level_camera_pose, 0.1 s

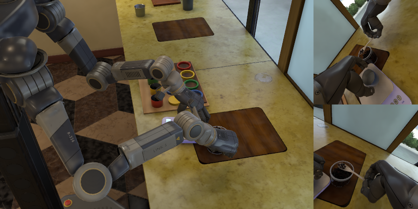R 181 810 738, 5 97 25, 99 -8 9, 0, tips 18 35 106, 19 54 108, 5 34 96, -10 42 59, -22 40 53. L 90 814 883, 1 100 0, -93 1 36, 65, tips 15 -6 125, 24 -87 125, 7 -87 125, -10 -41 65, -22 -39 59. Base. Camera 887, -3 63 77, 100 5 0
R545702434505597525599492509000t500500500i500500500m500500500r500500500l500500500 L523704471501600500407501536065t500500500i500500500m500500500r500500500l500500500 B500500500

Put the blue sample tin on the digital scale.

Rt500504498i501496498 L524698475500600500409500542065r500501501
